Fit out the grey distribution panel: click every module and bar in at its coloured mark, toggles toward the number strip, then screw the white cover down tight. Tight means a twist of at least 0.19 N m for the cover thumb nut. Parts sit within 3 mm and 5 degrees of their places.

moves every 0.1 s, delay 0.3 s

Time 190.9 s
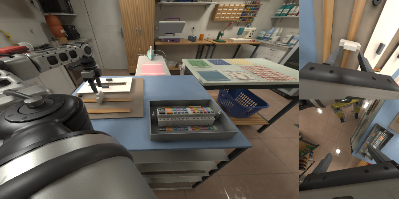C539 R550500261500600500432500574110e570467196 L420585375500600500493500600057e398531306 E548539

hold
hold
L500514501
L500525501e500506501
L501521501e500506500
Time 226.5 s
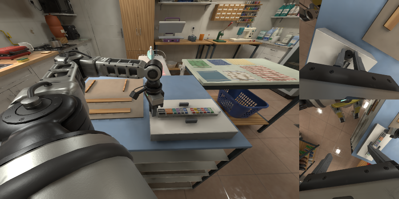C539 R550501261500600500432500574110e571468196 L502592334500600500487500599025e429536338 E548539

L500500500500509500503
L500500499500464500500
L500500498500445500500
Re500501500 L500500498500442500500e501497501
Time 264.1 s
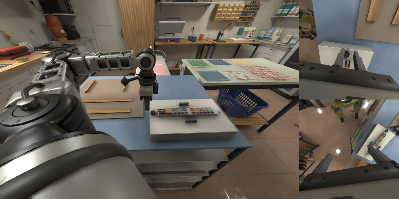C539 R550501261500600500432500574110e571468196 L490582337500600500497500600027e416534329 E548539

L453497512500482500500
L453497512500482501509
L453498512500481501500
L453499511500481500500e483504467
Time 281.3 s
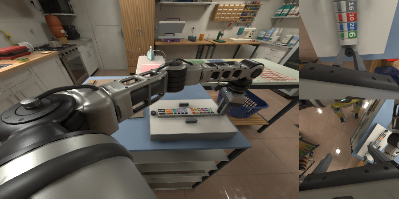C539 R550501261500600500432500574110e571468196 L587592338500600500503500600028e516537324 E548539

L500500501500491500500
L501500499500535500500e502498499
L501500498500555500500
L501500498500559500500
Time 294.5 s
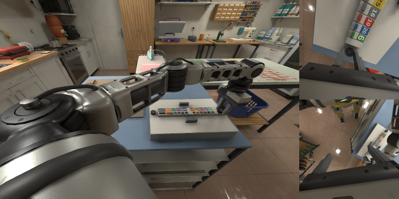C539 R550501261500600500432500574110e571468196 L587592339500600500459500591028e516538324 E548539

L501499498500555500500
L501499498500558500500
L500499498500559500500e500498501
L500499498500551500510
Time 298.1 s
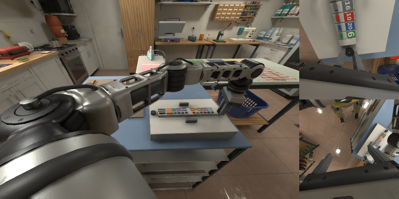C539 R550501261500600500432500574110e571468196 L587592338500600500548500588025e516538324 E548539

L500500502500442500500e502500499
L500500502499441500500
L500499501500449500492
L499501500500491500500
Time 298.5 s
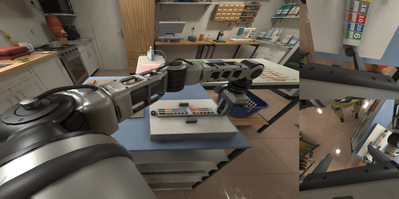C539 R550501261500600500432500574110e571467196 L587592338500600500481500598028e516538324 E548539

L500501499500536500500e500498501
L501501498500555500500
L501501498500559500500
L500501498500559500500
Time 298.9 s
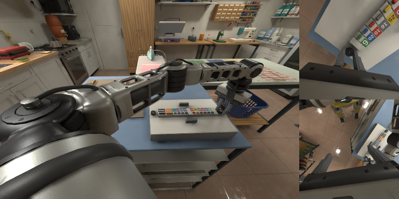C539 R550500261500600500432500574110e571467196 L587592339500600500476500597024e516537324 E548539

L500501498500550500510
L500501500500509500505e499497501
L501501501500465500500
L501499503500445500500
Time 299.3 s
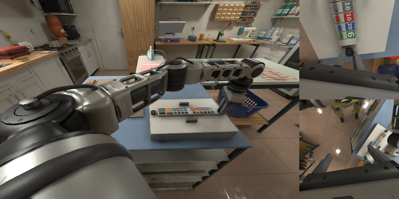C539 R550500261500600500432500574110e570467196 L587592338500600500547500588025e516538324 E548539

L500500502500442500500
L499500502500441500500
L499500501500449500492
L500500500500491500500e500497500
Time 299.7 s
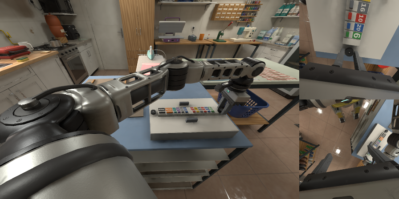C539 R550500261500600500432500574110e570467196 L587591338500600500481500598028e516537324 E548539

L501500499500536500500
L501500498500555500500
L500500498500558500500
L500500498500559500500
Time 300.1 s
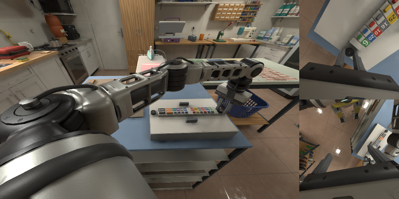C539 R550501261500600500432500574110e570467196 L587593339500600500466500594024e516538324 E548539

L500500498500551500510e499497501
L500500500500509500504
L500500501500465500500
L500500502500445500500
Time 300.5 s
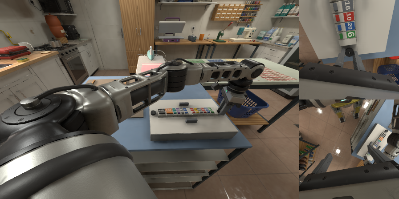C539 R550501261500600500432500574110e571467196 L587592338500600500548500588033e516537324 E548539

L500500502500441500500
L500500502500441500500e499497500
L499500501500450500492
L500499501500491500500
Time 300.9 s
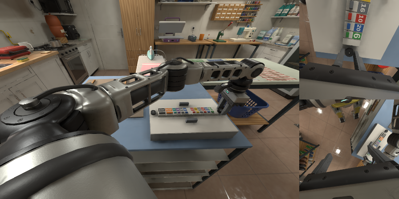C539 R550500261500600500432500574110e570467196 L587592338500600500481500598028e516538324 E548539

L501499499500535500500
L501499498500555500500
L500499498500559500500
L500499498500559500500
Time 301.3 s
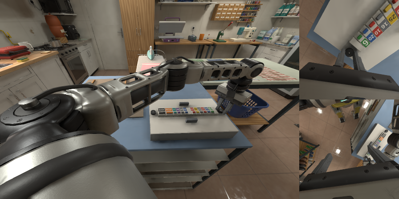C539 R550500261500600500432500574110e570467196 L587592339500600500466500594025e516537324 E548539

L500499498500554500500e498497501
L500499499500534500500
hold
hold
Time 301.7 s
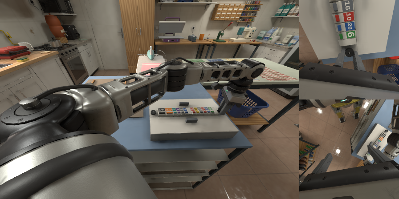C539 R550500261500600500432500574110e570467196 L587592338500600500550500587025e516537324 E548539

L500499500500500500500
hold
L500499500500496500510
L501499500500475500503
L501499501500453500500
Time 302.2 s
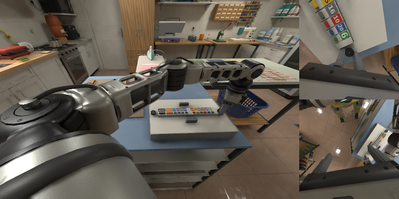C539 R550501261500600500432500574110e570467196 L587592338500600500559500581025e516537324 E548539

L500501502500443500500
L499501502500442500500e501500500
L499501502500442500500
L499501502500449500492
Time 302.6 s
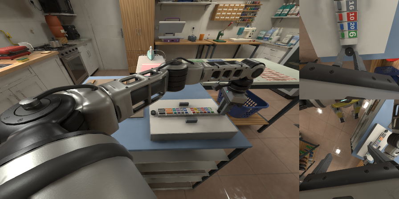C539 R550501261500600500432500574110e570467196 L587592338500600500503500600028e516538324 E548539

L500501500500491500500
L500501499500535500500e501499501
L500501498500555500500
L500501498500559500500
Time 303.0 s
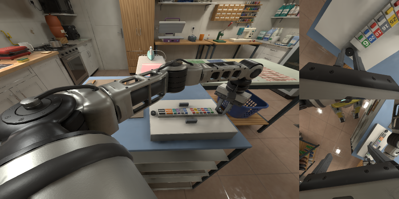C539 R550501261500600500432500574110e571468195 L587593339500600500448500586024e516539324 E548539

L500501498500559500500
L499500498500550500510e500497502
L500500500500509500504
L501500501500465500500
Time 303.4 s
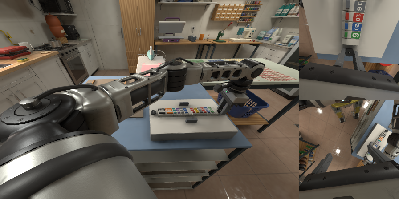C539 R550501261500600500432500574110e570467196 L587592338500600500532500595024e516538324 E548539

L501500502500445500500
L500500502500441500500
L499500502500441500500e501498500
L499500502500450500492
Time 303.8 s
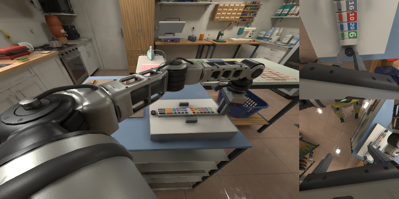C539 R550501261500600500432500574110e570467196 L587592338500600500503500600028e516538324 E548539

L500500500500491500500
L501500499500535500500
L501500498499555500500
L500500498499559500500
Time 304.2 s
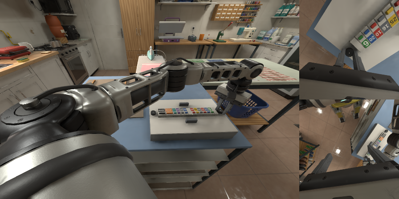C539 R550501261500600500432500574110e570467196 L587593339500600500448500586024e516538324 E548539

L500500498500559500500e498498501
L499500498500551500510
L500500500500509500504
L500500501500464500500
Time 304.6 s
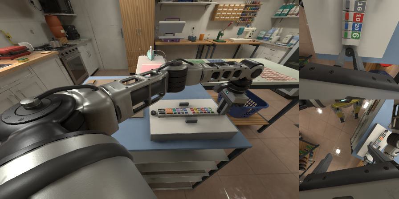C539 R550501261500600500432500574110e571468195 L587593338500600500541500591024e516539324 E548539

L500500502500445500500e501499500
L500500502500442500500
L500499502500441500500
L500500501500449500493
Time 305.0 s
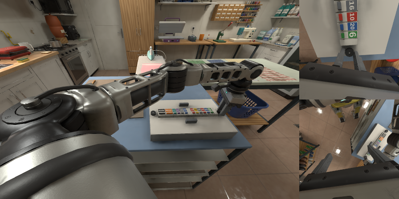C539 R550501261500600500432500574110e571468195 L587593338500600500503500600028e516538324 E548539

L500500500500491500500
L500501499500536500500e499496501
L500501498500555500500
L500500498500558500500
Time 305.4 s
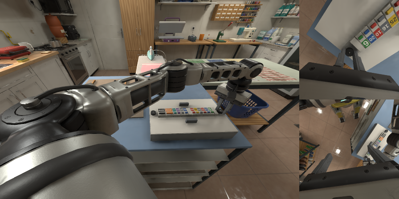C539 R550501261500600500432500574110e571467196 L587592339500600500448500585024e516539324 E548539

L500500498500559500500
L500500498500551500505
L500500500500509500500
L501500501500465500500e501498499
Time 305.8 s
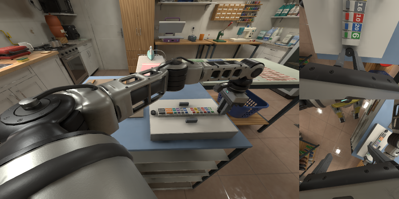C539 R550500261500600500432500574110e570467196 L587592338500600500531500595023e516537324 E548539

L500500502500445500500
L500500502500441500500
L499501502500441500500
L499500501500450500492
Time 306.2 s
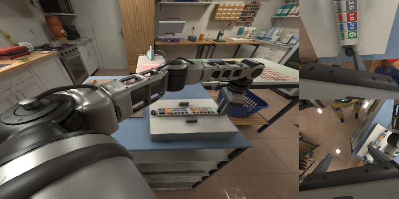C539 R550501261500600500432500574110e570467196 L587592338500600500503500600028e516537324 E548539

L500500501500491500500e501497500
L501500499500535500500
L501500498500555500500
L501500498500559500500
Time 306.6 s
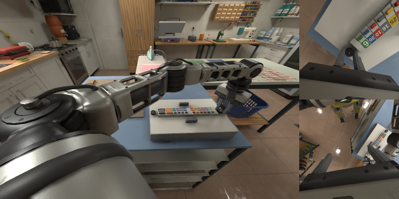C539 R550501261500600500432500574110e570467196 L587592339500600500448500586025e516538324 E548539

L500500498500559500500
L500500498500555500500e499497501
L500500499500534500500
hold
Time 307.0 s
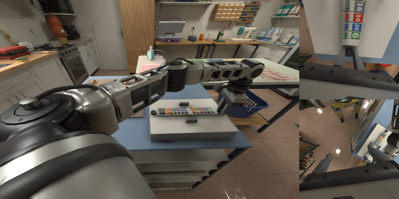C539 R550500261500600500432500574110e570467196 L587592338500600500532500595025e516538324 E548539

L500500500500502500500
hold
hold
L501500500500475500510
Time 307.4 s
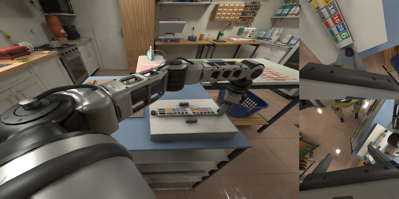C539 R550501261500600500432500574110e570467196 L587593338500600500559500581025e516537324 E548539

L501500501500450500503
L500500502500442500500
L500500502500441500500e499498500
L499501502500441500500
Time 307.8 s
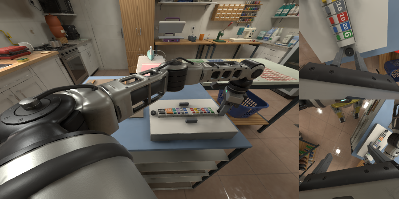C539 R550501261500600500432500574110e570467196 L587593338500600500525500597028e516538324 E548539

L499500502500450500493
L500500501500491500500
L501500499500535500500
L501500498500555500500
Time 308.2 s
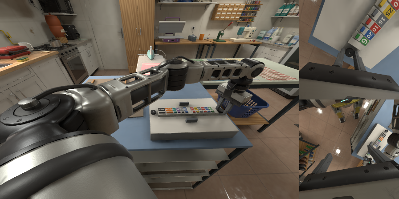C539 R550500261500600500432500574110e570467196 L587592339500600500444500583025e516537324 E548539

L500500498500559500500e500498501
L500499498500559500500
L500499498500550500510
L500499500500509500503
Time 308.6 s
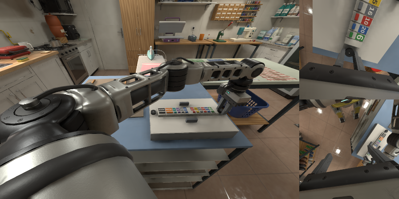C539 R550500261500600500432500574110e570467196 L587592338500600500510500600025e516537324 E548539

L500500501500465500500
L500501501500445500500e502499499
L500501502500441500500
L500500502500441500500
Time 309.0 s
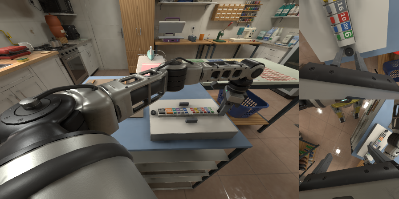C539 R550501261500600500432500574110e570467196 L587592338500600500525500597028e516538324 E548539

L499500501499450500492
L499500500500491500500
L500500499500535500500e499496501
L500500498500555500500
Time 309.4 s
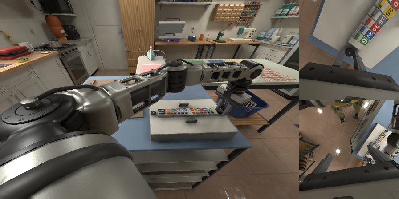C539 R550501261500600500432500574110e571468195 L587593339500600500444500583024e516539324 E548539

L500500498500559500500
L499500498500559500500
L499500498500551500510
L500500500500509500504
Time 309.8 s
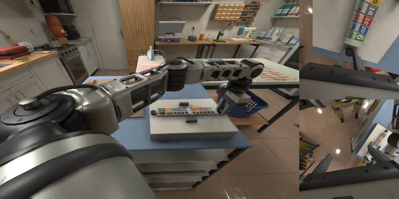C539 R550500261500600500432500574110e570467196 L587592338500600500509500600024e516538324 E548539

L500500501500465500500e503497499
L500500502500445500500
L500499502500441500500
L500500502500441500500
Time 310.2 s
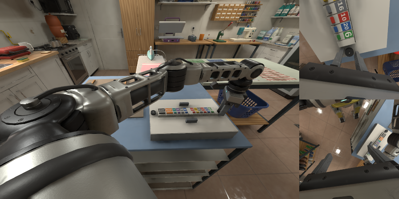C539 R550501261500600500432500574110e571467195 L587593338500600500525500597028e516538324 E548539

L500500501500450500492
L500500500500491500500
L500500499500535500494e501497501
L500500498500553500500
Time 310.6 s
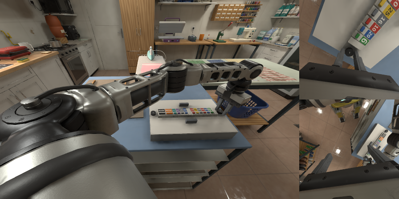C539 R550501261500600500432500574110e571468195 L587593339500600500443500582023e516539324 E548539

L500500498500551500500
L500500499500531500500
L500500500500511500500
hold
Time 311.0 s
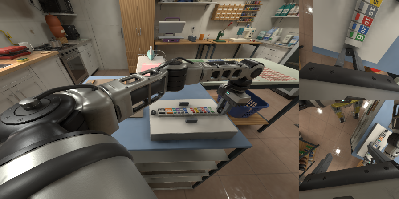C539 R550501261500600500432500574110e570467196 L587592338500600500504500600023e516538324 E548539

hold
L500500500500501500510
L500500500500501500504
L500497500
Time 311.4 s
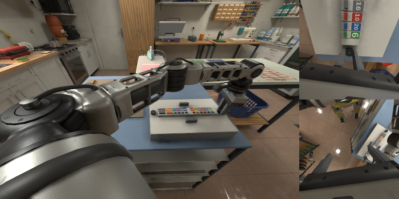C539 R550501261500600500432500574110e570467196 L587592338500600500513500599023e516538324 E548539

L500481500
L498466499500500500540
L486470492500496500540e485484515
L473483485500491500540e472491526
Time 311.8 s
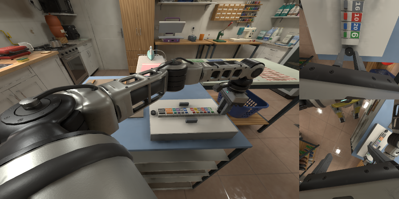C539 R550501261500600500432500574110e570467195 L587589338500600500513500599027e516536324 E548539

L465489482500489501533
L462488479499488500500
L459487477499486500500
L457487477499486501500
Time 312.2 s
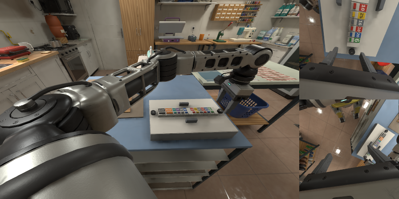C539 R550500261500600500432500574110e570467195 L577579333500600501503499600082e505532333 E548539

L458487477499486501500e468495514
L458487476499486500500e471493511
L458487476500486501500e473495509
L458487476500486501500e474493507
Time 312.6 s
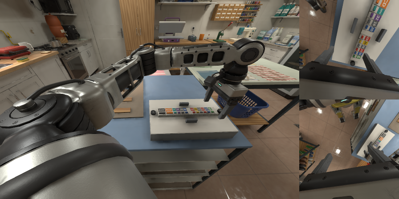C539 R550500261500600500432500574110e570467196 L559573322501600500482500598090e490530341 E548539

L466490481499489501500
L483495491
L496499498
hold
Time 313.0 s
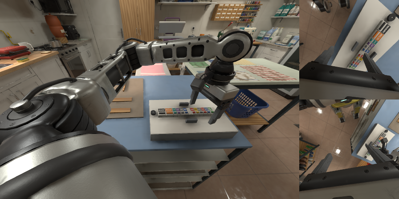C539 R550501261500600500432500574110e571467196 L542568313500600501463499593090e479528344 E548539

L500500499500499500500
hold
L500500500500500500500
hold
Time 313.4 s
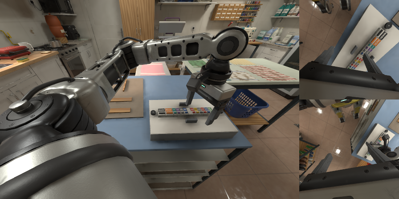C539 R550501261500600500432500574110e570467196 L541567312500600500462500592090e478528344 E548539

hold
hold
hold
hold
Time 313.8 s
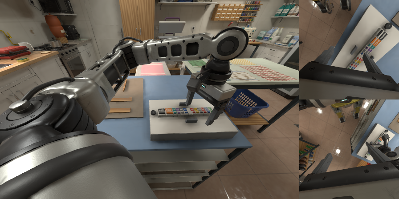C539 R550501261500600500432500574110e570467196 L541567312500600500462500593090e478528344 E548539

hold
hold
hold
hold
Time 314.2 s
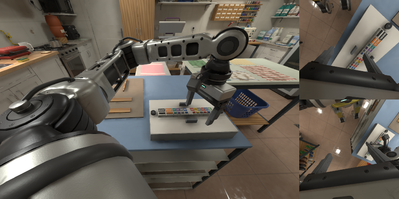C539 R550501261500600500432500574110e570467196 L541567312500600500462500592090e478528344 E548539

done
